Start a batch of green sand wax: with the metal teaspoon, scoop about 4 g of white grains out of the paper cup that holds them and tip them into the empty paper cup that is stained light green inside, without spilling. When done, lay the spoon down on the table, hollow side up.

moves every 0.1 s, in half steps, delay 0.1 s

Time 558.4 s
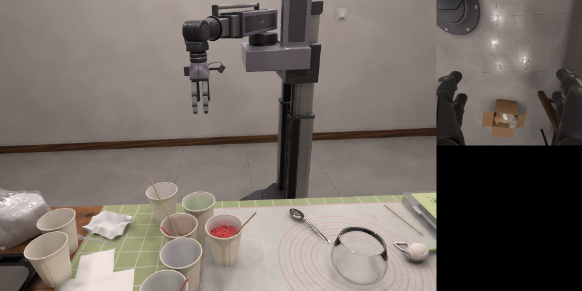C525 R484584516500600500498500400126t518426647i518574647m482574647r482426647e496522537

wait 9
R500500496
R504500476498506502500t500506500i500494500m500494500r500506500
R507500448496514502500t500512500i500489500m500489500r500511500
R515500414492522502500t500511500i500489500m500489500r500511500
R519500392490526502500t500509499i500490499m500490499r500510499
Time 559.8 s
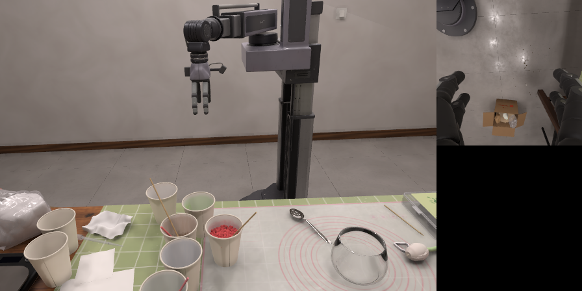C525 R485584510499600499494499400118t518433647i518567647m482567647r482433647e497522533

R527498380490528502500t500506500i500489500m500489500r500511500
R531498380488528502500t500505500i500489500m500489500r500511500
R537498380488528500500t500505500i500488500m500488500r500512500
R541498384488528500500t500507500i500489497m500489497r500511497
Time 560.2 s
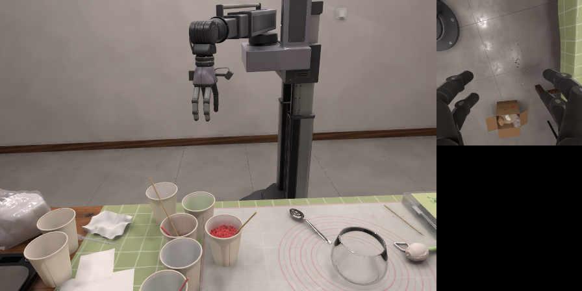C525 R490584487497600492475492404094t518443647i518553647m482553647r482447647e502522514

R545496386488528498500t500508500i500489492m500489492r500511492
R551496385486528498500t500508500i500487486m500487486r500513486
R555496389486526496500t500509496i500488487m500488487r500512487
R557496391486526496500t500509493i500489492m500489492r500511492
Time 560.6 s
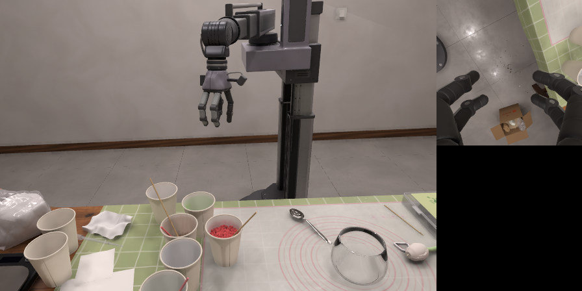C525 R499583462495599485456484412068t518453647i518537639m482537639r482463639e510522495

R561496393486526494500t500509490i500490497m500490497r500510497
R567496395488526494500t500512488i500494499m500494499r500506499
R569496399488524492500t500511491i500495500m500495500r500505500
R571496401488524492500t500509495i500496500m500496500r500504500
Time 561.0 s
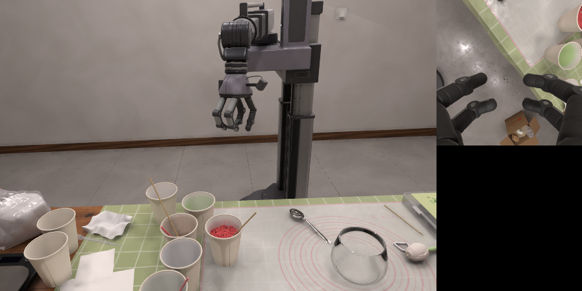C525 R512582440495597477439479423042t518467636i518524631m482524631r482476631e520522478

R575496403488524490500t500507498
R579494403488524490500t500506500i500498500m500498500r500502500
R581492407488522490500t500504500
R585492409488522490500t500499500i500499500m500499500r500501500
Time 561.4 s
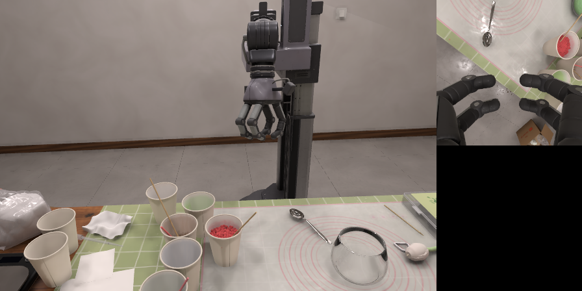C525 R527581419496595470426478437027t518477631i518521631m482521631r482479631e533522462

R589492413488522488500t500502499i500494498m500494498r500506498
R587492417490522488500t500502500i500499500m500499500r500501500
R575494433492518488500i500501500m500501500r500499500
R555496451494512492500
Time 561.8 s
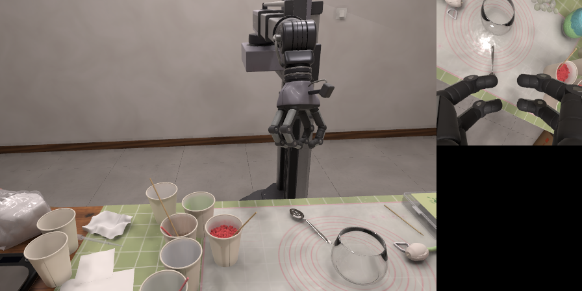C525 R545579401498593464415480451022t518480630i518517630m482517630r482483630e547522448

R526498476496506496500
R510500492
hold
hold
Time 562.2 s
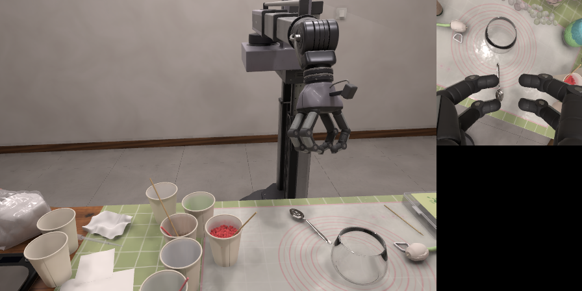C525 R553579394499592461411482457023t518480631i518520630m482520630r482480630e553522443

hold
R500506500
R500516500e498516500
R500530500e498530500
